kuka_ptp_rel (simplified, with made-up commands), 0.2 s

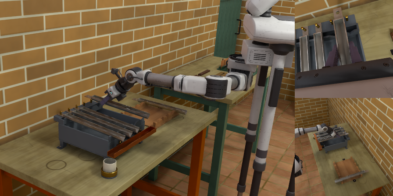R joints -73 98 92 97 82 43 1, 862 150 177, 63 -29 -72, -42 -91 0, 28. Torso joints 624. Base. Camera 492 1777 792, 10 -94 -33, -99 -13 6

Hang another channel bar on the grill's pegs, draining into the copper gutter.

PTP_REL {A1 0.07, A2 -0.36, A3 -0.12, A4 -0.85, A5 -0.45, A6 0.28, A7 1.07}
GRIP(17.9)
